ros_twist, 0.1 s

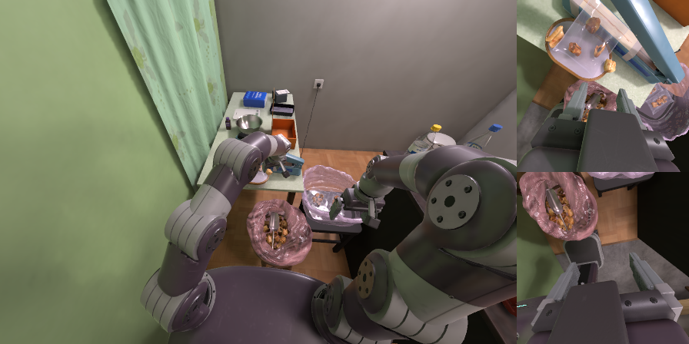R 317 -267 979, 0 0 -100, 0 -100 0, 94. L 595 -3 896, 37 12 -92, 38 -93 3, 55. Base. Head 5 48. Camera 21 5 1501, 67 6 -74, 9 -100 0

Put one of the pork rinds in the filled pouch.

right_twist: {linear: {x: 0.000, y: 0.000, z: 0.000}, angular: {x: 0.00, y: 0.00, z: 0.00}}
right_gripper: {position: 0.094}
left_twist: {linear: {x: 0.118, y: 0.003, z: -0.134}, angular: {x: 0.02, y: -0.03, z: 0.01}}
left_gripper: {position: 0.052}
cmd_vel: {linear: {x: 0.000, y: 0.000}, angular: {z: 0.00}}
head: {pan: 0.00, tilt: 0.00}
